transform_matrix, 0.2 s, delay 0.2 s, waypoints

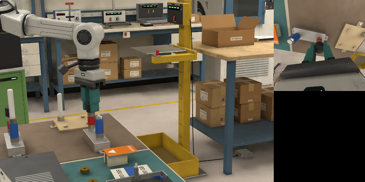R 914 -62 967, 0 0 -100, -99 -13 0, 28. Base. Camera 2048 -702 1345, -79 57 -25, 59 81 -2
matrix: 0.133 -0.991 -0.001 0.914 -0.991 -0.133 -0.001 -0.062 0.001 0.001 -1.000 0.967; gripper: 0.028
base: 0.000 0.000 0.000

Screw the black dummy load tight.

matrix: -0.708 -0.706 0.001 0.915 -0.706 0.708 0.001 -0.062 -0.001 0.000 -1.000 0.968; gripper: 0.000
